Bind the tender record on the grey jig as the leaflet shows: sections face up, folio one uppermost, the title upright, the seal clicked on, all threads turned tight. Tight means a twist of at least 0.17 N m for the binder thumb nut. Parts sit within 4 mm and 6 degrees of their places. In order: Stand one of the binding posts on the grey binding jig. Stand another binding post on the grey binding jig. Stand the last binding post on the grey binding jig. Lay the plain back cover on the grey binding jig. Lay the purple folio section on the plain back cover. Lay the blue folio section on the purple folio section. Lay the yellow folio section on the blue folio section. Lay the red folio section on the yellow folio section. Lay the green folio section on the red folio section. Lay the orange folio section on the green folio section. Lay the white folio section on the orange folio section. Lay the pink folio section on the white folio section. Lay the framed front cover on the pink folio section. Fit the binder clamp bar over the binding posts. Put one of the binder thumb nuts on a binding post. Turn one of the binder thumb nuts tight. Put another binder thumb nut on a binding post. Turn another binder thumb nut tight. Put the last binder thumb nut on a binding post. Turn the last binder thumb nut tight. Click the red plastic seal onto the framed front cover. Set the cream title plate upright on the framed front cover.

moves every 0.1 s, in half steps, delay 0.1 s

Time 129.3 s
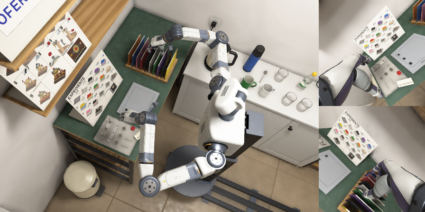C562 R523834517500600500402500517043t515504625i515580625m506544574r490540566l479539559e622816534 L493847400500600500580500440096t515512623i521394624m504394625r487393622l472396602e516819309

Rt500510500i500488500 L516512396500572500500
Rt500511500i500488500 L516514396499572498500
Rt500511500i500494500 L516516396501572497500
Rt500510500i500495500 L517518397501572497500e564502433
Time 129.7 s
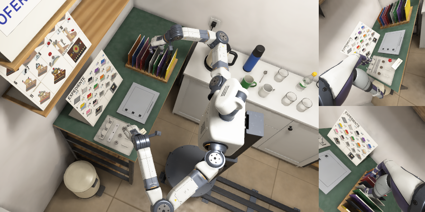C562 R523834517500600500402500517024t515516625i515565626m506544574r490540566l479539559e622816534 L497850378500600499538500407096t515512623i521394624m504394625r487393622l472396602e531822283

Rt500511500 L516520396500572500500
Rt500511500 L516524396500572500500
Rt501510498i502489497m500500499r500500499l500500499 L516526396499574498500
Rt500504500i500500499m500500501r499500500l500499500 L516528396498574496500
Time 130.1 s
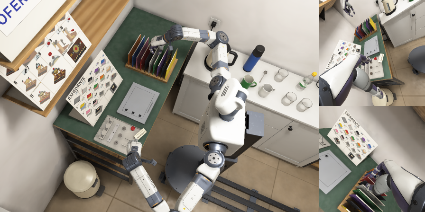C562 R523834517500600500402500517009t515529625i515562626m506544574r490540566l479539559e622816534 L501854355499600500485500401096t515512623i521394624m504394625r487393622l472396602e543823271

Ri499503500m500500501r499500500 L515530394499574498500
Rr500500501l500500501 L516532396499572498500
L517534397499570498500
L517532402497568499500
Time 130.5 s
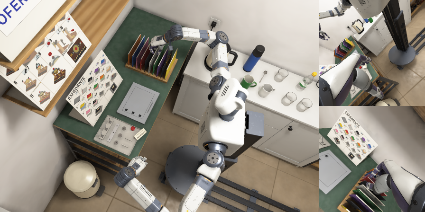C562 R523834517500600500402500517007t515531625i515562625m506544575r490540566l479539560e622816534 L505861333499600501436500423096t515512623i521394624m504394625r487393622l472396602e549825268

Rr500500499 L516532412496562497500e510494492
L510524435496546497500e506494494
Re500498500 L505514459497530499500
L502508478497516499500
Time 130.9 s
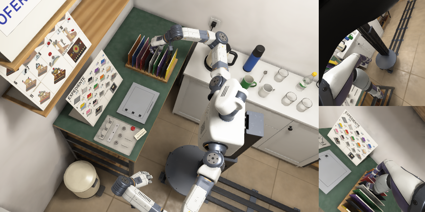C562 R523834517500600500402500517007t515531625i515562625m506544575r490540566l479539560e621817534 L508867316500600501411500454096t515512623i521394624m504394625r487393622l472396602e551824266

hold
hold
hold
hold
R499500498498500501500
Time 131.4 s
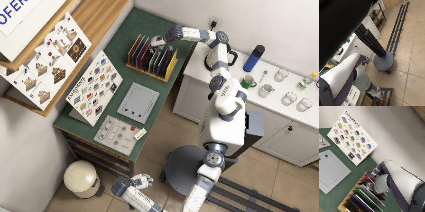C562 R523834518500600500402500517007t515531625i515562625m506544575r490540566l479539560e622816534 L508867314500600500409500459096t515512623i521394624m504394625r487393622l472396602e551824266

R495502491494502501500
R492502481488502502500
R487502473480504504500
R484502463473506505500
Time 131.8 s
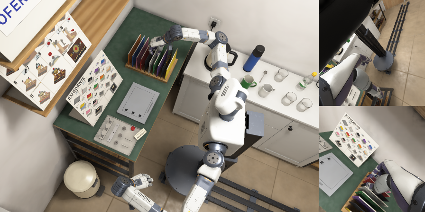C562 R522834514499600493402500519007t515531625i515562625m506544575r490540566l479539560e621817534 L508867314500600500409500458096t515512623i521394624m504394625r487393622l472396602e551824266

R481502453464508506500e498504501
R478500443457510505500e498504501
R477494437451512506500e496506500
R476488431443514504500e491508500
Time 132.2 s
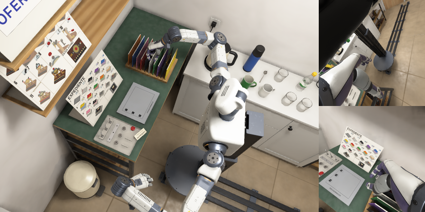C562 R517834500492592461404503526007t515531625i515562625m506544575r490540566l479539560e619819534 L508867314500600500409500458096t515512623i521394624m504394625r487393622l472396602e551824266

R476482427436516500500e488512500
R473474426430518497500e491514500
R473468426421518493500e486514499
R474458428414520488500e486516499
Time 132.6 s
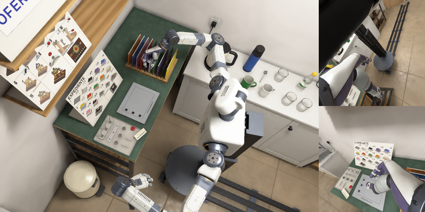C562 R511827482486560421408522532007t515531625i515562625m506544575r490540566l479539560e616822533 L508867314500600500409500458096t515512623i521394624m504394625r487393622l472396602e551824266

R474452435410522481500e483518498
R471444443404522475500e483518498
R468440454399522469500e480516497
R465440469393520463500e480518497
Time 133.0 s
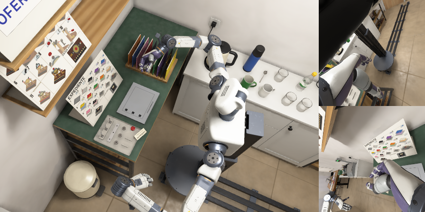C562 R505813469477498403420558518007t515531625i515562625m506544575r490540566l479539560e612826533 L508867314500600500409500458096t515512623i521394624m504394625r487393622l472396602e551824266

R461446483391518455500e477518496
R457454496387516448500e477520495
R452466508387514443500e477518495
R448482517384512438500e477518495
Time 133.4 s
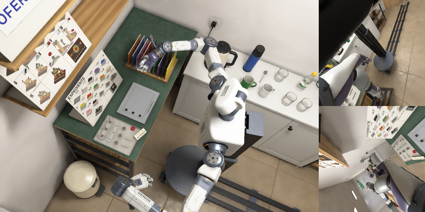C562 R494800469452440436448578466007t515531625i515562625m506544575r490540566l479539560e607830532 L508867314500600500409500458096t515512623i521394624m504394625r487393622l472396602e551824266

R446498522384510433500e474518494
R444518523383508432500e474516494
R444530523381506433500
R445534521379508432500
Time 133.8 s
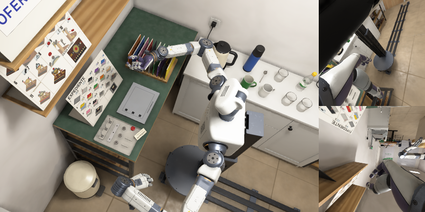C562 R483802475421440489475549416007t515531625i515562625m506544575r490540566l479539560e603833531 L508867314500600500409500458096t515512623i521394624m504394625r487393622l472396602e551824266

R451526515383514436500
R462518505394516444500
R471524493403518448500e458500489
R480532484412518448500e459492491
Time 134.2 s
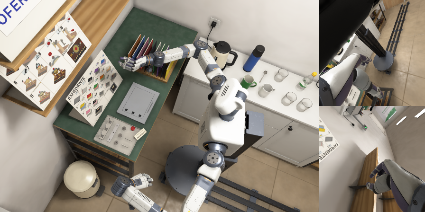C562 R471811479405500532470473409007t515531625i515562625m506544575r490540566l479539560e592835528 L508867314500600500409500458096t515512623i521394624m504394625r487393622l472396602e551824266

R490540474418518447500e458490489
R501548465425516445500e459492488
R512552459430518447500e462488489
R520552457439520447500e461486487
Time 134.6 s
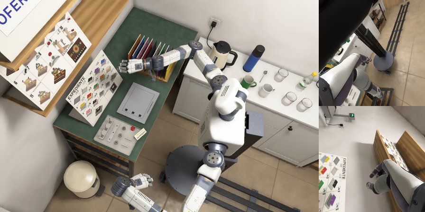C562 R471822473418549529445447435007t515531625i515562625m506544575r490540566l479539560e585833526 L508868314500600500409500458096t515512623i521394624m504394625r487393622l472396602e551824266

R530548454448520446500e464484488
R538548452453520448500e466482489
R542542456462520452500e469482489
R545538462471520455500e471484489
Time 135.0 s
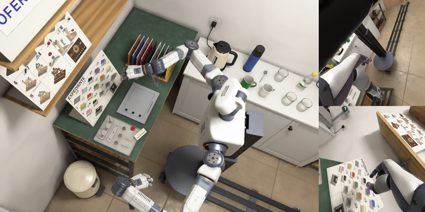C562 R479834462448584513418455465007t515531625i515562625m506544575r490540566l479539560e578830524 L508868314500600500409500458096t515512623i521394624m504394625r487393622l472396602e551824266

R547532465476520456500e470484487
R547528470481520460500e473484488
R546522475486518466500e479484491
R541518480491514471500e481484490
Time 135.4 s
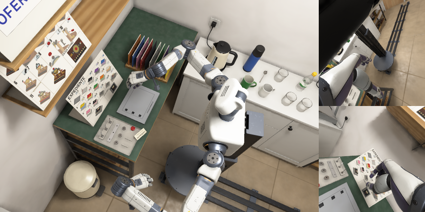C562 R491841455478597503404478485007t515531625i515562625m506544575r490540566l479539560e572827521 L508868314500600500409500458096t515512623i521394624m504394625r487393622l472396602e551824266

R535512485496512475500e485486494
R533512489496512477500
R525508491498510483500
R518504495499506489500
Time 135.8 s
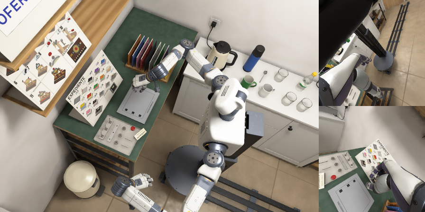C562 R500845451497600500400497496007t515531625i515562625m506544575r490540566l479539560e568824519 L508867314500600500409500458096t515512623i521394624m504394625r487393622l472396602e551824266

R511502496499504494500
hold
hold
hold
R485510494499496498500
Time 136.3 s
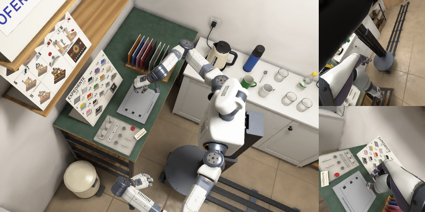C562 R501845451499600500400499497007t515531625i515562625m506544575r490540566l479539560e568824519 L508867314500600500409500458096t515512623i521394624m504394625r487393622l472396602e551824266

R467522486499492498500
R441542475500488500500
R421560468500484500500e460522465
R413574461500480500500
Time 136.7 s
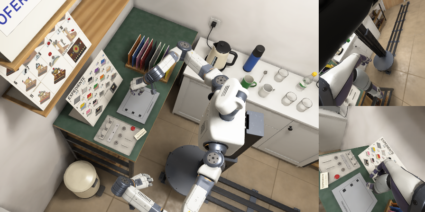C562 R494850448500600500400500492007t515531625i515562625m506544575r490540566l479539560e564827516 L508867314500600500409500458096t515512623i521394624m504394625r487393622l472396602e551824266

R410582460501480502500
R413588461501482502500
R414592463501482502500
R416598464499482503500
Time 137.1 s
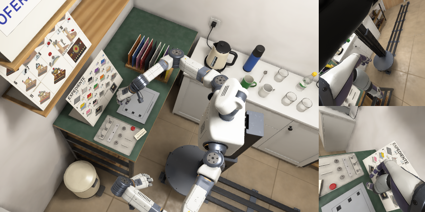C562 R475867439501600500402501478007t515531625i515562625m506544575r490540566l479539560e554833505 L508867314500600500409500458096t515512623i521394624m504394625r487393622l472396602e551824266

R422598465499482503500
R435592472499486503500
R450578479499490503500e478524451
R473554488
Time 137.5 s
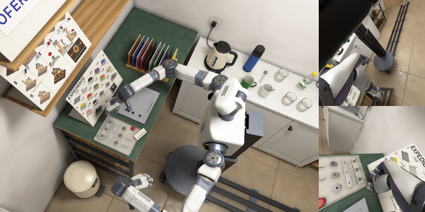C562 R459887432501600500406501466007t515531625i515562625m506544575r490540566l479539560e547842491 L508867314500600500409500458096t515512623i521394624m504394625r487393622l472396602e551824266

R485530494501496502500
R496514500
hold
R500500500
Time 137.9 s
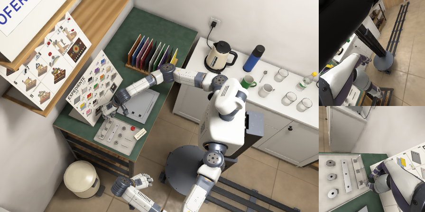C562 R455895430501600500407501462007t515531625i515562625m506544575r490540566l479539560e545844486 L508867314500600500409500458096t515512623i521394624m504394625r487393622l472396602e551824266

hold
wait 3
R498504501498502501500
R497512499
R497526499
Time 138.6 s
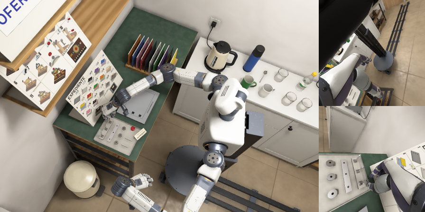C562 R455896430500600500407500463007t515531625i515562625m506544575r490540566l479539560e545844486 L508867314500600500409500458096t515512623i521394624m504394625r487393622l472396602e551824266

R497536499
R497542499
R500544500
R501544502
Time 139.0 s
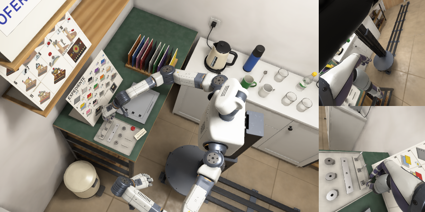C562 R454904430501600500407500463007t515531625i515562625m506544575r490540566l479539560e546848484 L508867314500600500409500458096t515512623i521394624m504394625r487393622l472396602e551824266

R500536500
R499526498
R500514500
R501506502
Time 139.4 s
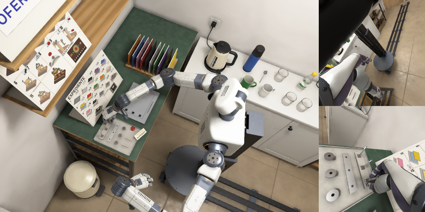C562 R454911430501600499407500463007t515531625i515562625m506544575r490540566l479539560e546851482 L508867314500600500409500458096t515512623i521394624m504394625r487393622l472396602e551824266

hold
R500500500
hold
Rt500506500i501497501
hold
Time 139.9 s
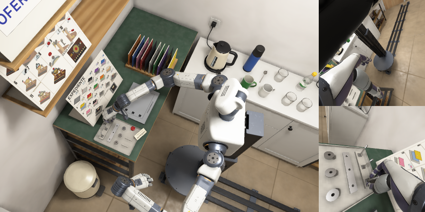C562 R454911430500600500407500463007t515531625i515562625m506544575r490540566l479539560e546851482 L508867314500600500409500458096t515512623i521394624m504394625r487393622l472396602e551824266

Rt500506500i501495500
Rt499506500i500493500
Rt499505500i500494500
Rt500502499i501493499
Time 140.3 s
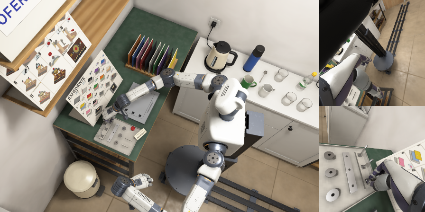C562 R454911430500600500407500463000t515538625i516556627m506544575r490540566l479539560e546851482 L508867314500600500409500458096t515512623i521394624m504394625r487393622l472396602e551824266

Rt501506498i501494498m500500499r500500499l500500499
Rt501507498m500500497r500500497l500500497
hold
Rm500500497r500500497l501500497
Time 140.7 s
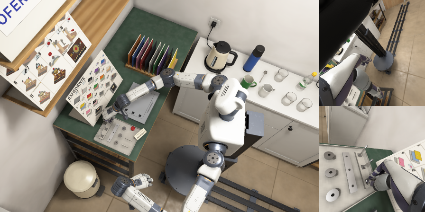C562 R454911430500600500407500463000t515539625i516555626m506544573r490540564l478539558e546851482 L508867314500600500409500458096t515512623i521394624m504394625r487393622l472396602e551824266

Rm500500497r500501498l501501498
hold
hold
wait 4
R500494500
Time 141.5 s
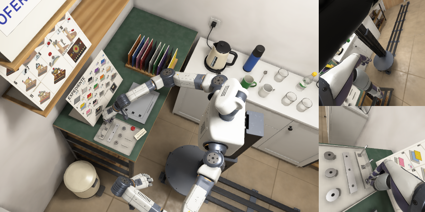C562 R454911430500600500407500463000t515539625i516556626m506544569r490541561l479540555e546851482 L508867314500600500409500458096t515512623i521394624m504394625r487393622l472396602e551824266

R500488500
R500476500
R505464502
R521454505e507478535
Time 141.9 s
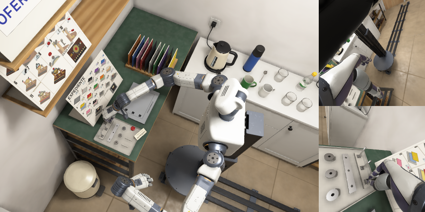C562 R454908430500600500407500463000t515539625i516556626m506544569r490541561l479540555e546850483 L508867314500600500409500458096t515512623i521394624m504394625r487393622l472396602e551824266

R541454512
R570462519
R593470524
R607482528500502500500
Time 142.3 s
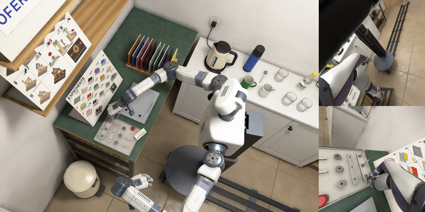C562 R466899433500600500407500463000t515539625i516556626m506544569r490541561l479540555e550847493 L508868314500600500409500458096t515512623i521394624m504394625r487393622l472396602e551824266

R610494531
R612502530
R608510527e574496560
R595524523e567496548
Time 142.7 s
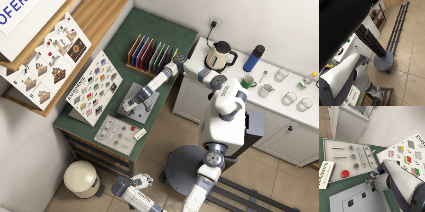C562 R492898440499600500407499464000t515539625i516556626m506544569r490541561l479540555e570847513 L508867314500600500409500458096t515512623i521394624m504394625r487393622l472396602e551824266

R574534519
R547540511499498498500
R522538506
R507528501
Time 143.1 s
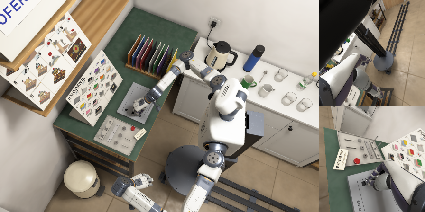C562 R503905443499600499407499464000t515539625i516556626m506544569r490541561l479540555e579849517 L508867314500600500409500458096t515512623i521394624m504394625r487393622l472396602e551824266

R503516501
R500506500
hold
hold
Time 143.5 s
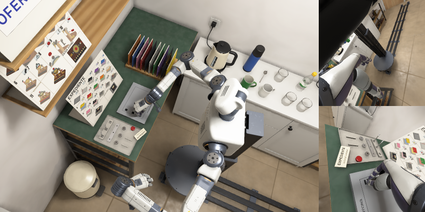C562 R504907443500600500407499464000t515539625i516556626m506544569r490541561l479540555e579850517 L508867314500600500409500458096t515512623i521394624m504394625r487393622l472396602e551824266

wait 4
R500500500498502501500
R501502502497504504500
R504502503497506504500
R504502503496506505500
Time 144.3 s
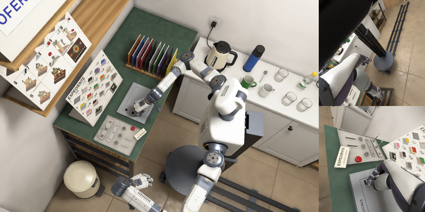C562 R504908444499600498406498465000t515539625i516556626m506544569r490541561l479540555e580850517 L508867314500600500409500458096t515512623i521394624m504394625r487393622l472396602e551824266

R501502502495506503500
R501504502496504502500
R500504500
R500506500
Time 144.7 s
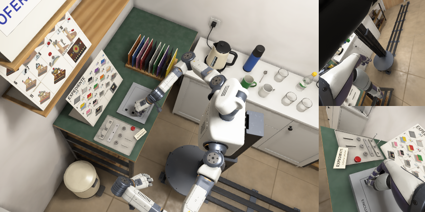C562 R504908444496600496405495469000t515539625i516556626m506544569r490541561l479540555e582851517 L508867314500600500409500458096t515512623i521394624m504394625r487393622l472396602e551824266

R500510500
R500512500
R500510500
R500506500
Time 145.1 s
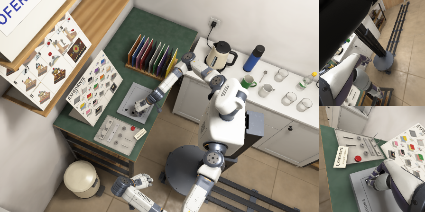C562 R504910444496600495405495469000t515539625i516556626m506544569r490541561l479540555e582852517 L508867314500600500409500458096t515512623i521394624m504394625r487393622l472396602e551824266

hold
hold
hold
hold
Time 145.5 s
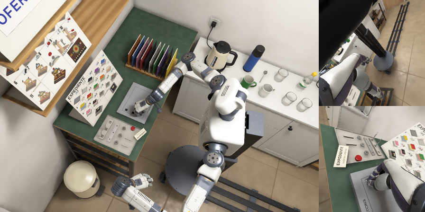C562 R504911444496600496405495469000t515539625i516556626m506544569r490541561l479540555e582853517 L508867314500600500409500458096t515512623i521394624m504394625r487393622l472396602e551824266

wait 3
Rt500503499i500497499m500500499
Rt500499500i500499500m500500499
Rt500498500i500502500m500500501
Rt500496500i499504500m500500501
Rt500491500i499509499m500500502r500500501l500500501
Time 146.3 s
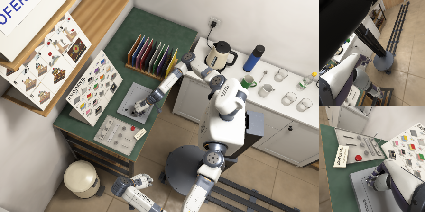C562 R504911444496600496405495469000t515537625i516557626m506544569r490541561l479540555e582853517 L508867314500600500409500458096t515512623i521394624m504394625r487393622l472396602e551824266

Rt500493499i499506499m500500502r500500502l500500502
Rt501496499i500503499m500500502
Rt500500499m500500502r500500502l500500502
Rt500501500m500500502r500500502
Rr500500502
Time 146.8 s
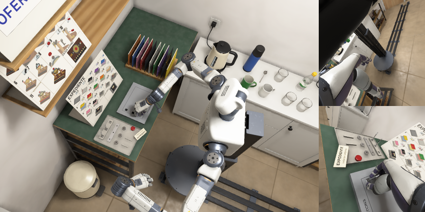C562 R504911444496600496405495469008t515531624i516563625m506544573r490541564l479540558e582853517 L508867314500600500409500458096t515512623i521394624m504394625r487393622l472396602e551824266

R500498500l500499501
R500496500i500499500m500499501
R500486500
R500470500
R499452498
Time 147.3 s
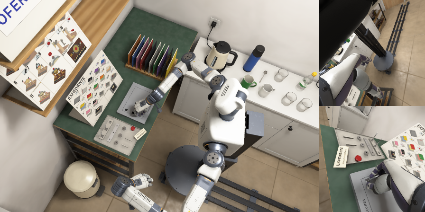C562 R504908444496600496405495469007t515531624i516562625m506543574r490541566l478539559e582851518 L508867314500600500409500458096t515512623i521394624m504394625r487393622l472396602e551824266

R494434497
R478430489
R455436479e447478483
R425452466502498499500
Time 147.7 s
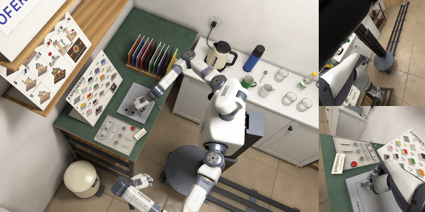C562 R502896443496600496405495469006t515531624i516562625m506543574r490541566l478539559e579848518 L508867315500600500409500458096t515512623i521394624m504394625r487393622l472396602e551824266

R397468454504496498500
R383482445503496496500
R381490444503498496500
R383500445502498499500
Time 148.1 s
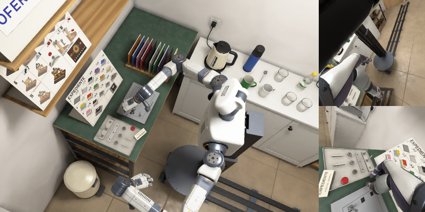C562 R482889434498600497406497467006t515531624i516562625m506543574r490541566l478539559e561846506 L508867315500600500409500458096t515512623i521394624m504394625r487393622l472396602e551824266

R381508444503496501500e420486400
R391516450503496501500
R412524459503498501500
R440526474
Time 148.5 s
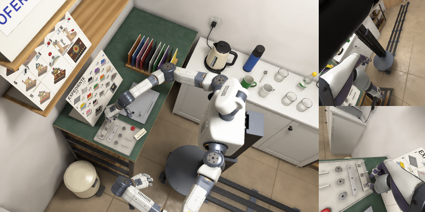C562 R455891421500600499407500464006t515532624i516562625m506543574r490541566l478539559e541843480 L508867314500600500409500458096t515512623i521394624m504394625r487393622l472396602e551824266

R467522486501500502500
R487516498
hold
R498502501
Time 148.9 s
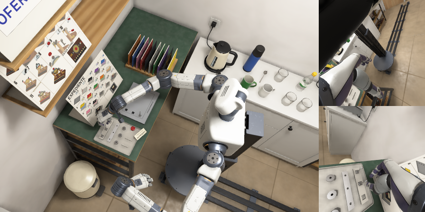C562 R449895418500600500407500464006t515531624i516562625m506543574r490541566l478539559e539843474 L508867314500600500409500458096t515512623i521394624m504394625r487393622l472396602e551824266

hold
hold
hold
hold
